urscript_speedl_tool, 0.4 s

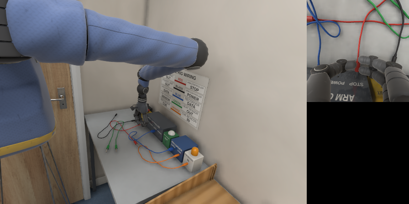R -36 575 984, 1 100 1, -53 0 85, 4, tips 0 -15 159, 15 10 160, -15 13 161. Base. Camera 612, 3 37 93, 100 -9 0

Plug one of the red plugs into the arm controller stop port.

speedl(in_tool([-0.022, -0.001, 0.000, -0.01, -0.01, -0.07]), a=5)
rq_move(255)
set_thumb([0.000, 0.000, 0.000])
set_index([0.000, 0.000, 0.000])
set_middle([0.000, 0.000, 0.000])
set_base([0.000, 0.000, 0.000])
